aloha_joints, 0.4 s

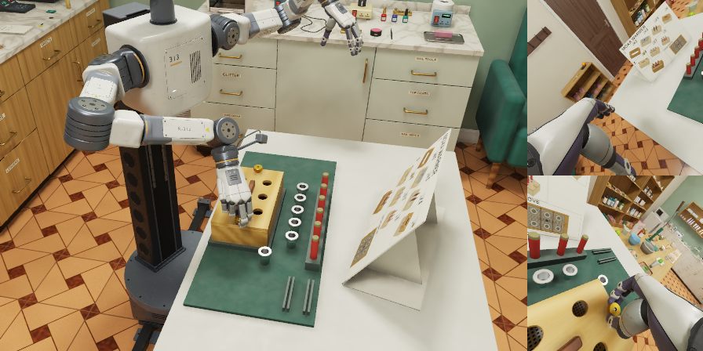R joints 102 47 -115 118 53 -82 110, 536 -224 965, 1 1 -100, 85 -53 0, 17, tips 13 31 123, 24 60 124, 7 66 125, -10 43 56, -22 42 51. L joints -2 82 43 122 87 -96 26, 403 425 1192, 0 0 -100, -100 0 0, 96, tips 15 12 123, 21 -106 124, 4 -106 125, -13 -107 122, -28 -104 102. Torso joints 719. Base. Camera 1189 -981 1810, -50 64 -58, 78 62 2
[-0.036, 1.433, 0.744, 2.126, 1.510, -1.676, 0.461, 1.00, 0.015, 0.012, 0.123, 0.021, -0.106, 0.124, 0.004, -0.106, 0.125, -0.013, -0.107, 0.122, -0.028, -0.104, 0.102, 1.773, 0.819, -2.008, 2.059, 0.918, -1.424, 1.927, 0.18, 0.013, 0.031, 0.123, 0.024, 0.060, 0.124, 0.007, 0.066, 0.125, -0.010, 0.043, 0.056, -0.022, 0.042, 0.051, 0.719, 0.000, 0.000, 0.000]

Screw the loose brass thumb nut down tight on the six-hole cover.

[-0.034, 1.432, 0.748, 2.131, 1.512, -1.680, 0.465, 1.00, 0.015, 0.012, 0.123, 0.021, -0.106, 0.124, 0.004, -0.106, 0.125, -0.013, -0.107, 0.122, -0.028, -0.104, 0.102, 1.724, 0.655, -1.942, 1.884, 1.152, -1.734, 2.377, 0.02, 0.020, 0.055, 0.114, 0.022, 0.053, 0.121, 0.006, 0.052, 0.119, -0.011, 0.042, 0.056, -0.021, 0.042, 0.051, 0.719, 0.000, 0.000, 0.000]
